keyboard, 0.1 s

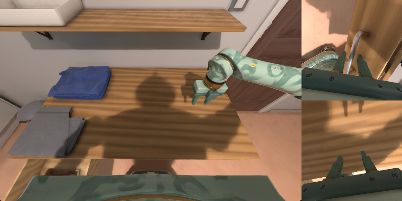R 230 418 291, 0 100 1, 100 0 2, 48. L -476 697 -259, -1 72 69, -2 -69 72, 31. Base. Head 0 54. Camera 1358, 0 81 58, 100 0 0

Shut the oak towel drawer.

-
